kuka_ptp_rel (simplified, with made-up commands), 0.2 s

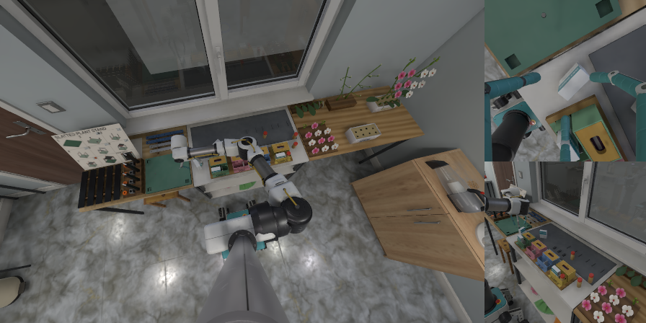R joints 70 -7 -91 78 70 -88 144, 499 226 870, -1 0 -100, 53 -85 0, 86, tips 0 -50 199, 43 25 199, -43 25 199. Torso joints 431. Base. Camera 38 -14 1930, 35 -8 -93, -22 -97 0

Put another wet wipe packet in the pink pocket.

PTP_REL {A1 -0.24, A2 -0.87, A3 -0.31, A4 -1.52, A5 -0.28, A6 0.46, A7 4.55}
GRIP(86.8)
